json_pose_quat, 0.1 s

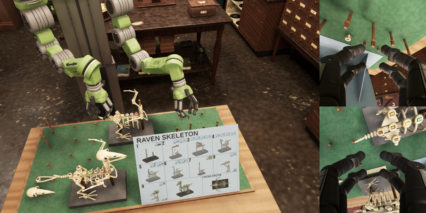R 497 -32 222, 4 -2 -100, 49 87 0, 24, tips 19 -20 147, 18 20 146, -18 20 146, -18 -20 146. L 596 367 162, 45 12 -89, -25 97 0, 26, tips 18 21 146, 18 -21 147, -18 -21 146, -18 21 147. Base. Camera 1317 -18 979, -69 23 -69, 35 94 -4
{"right": {"position": [0.497, -0.032, 0.222], "rotation": [0.022, 0.254, 0.967, -0.006], "gripper": 0.024, "thumb": [0.019, -0.020, 0.147], "index": [0.018, 0.020, 0.146], "middle": [-0.018, 0.020, 0.146], "ring": [-0.018, -0.020, 0.146]}, "left": {"position": [0.596, 0.367, 0.162], "rotation": [0.236, -0.125, 0.963, 0.029], "gripper": 0.026, "thumb": [0.018, 0.021, 0.146], "index": [0.018, -0.021, 0.147], "middle": [-0.018, -0.021, 0.146], "ring": [-0.018, 0.021, 0.147]}, "base": [0.000, 0.000, 0.000]}

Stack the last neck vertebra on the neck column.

{"right": {"position": [0.497, -0.033, 0.222], "gripper": 0.025, "ring": [-0.018, -0.019, 0.147]}, "left": {"position": [0.595, 0.366, 0.162], "rotation": [0.237, -0.125, 0.963, 0.030], "middle": [-0.018, -0.020, 0.147], "ring": [-0.018, 0.020, 0.147]}, "base": [0.018, 0.035, -0.106]}
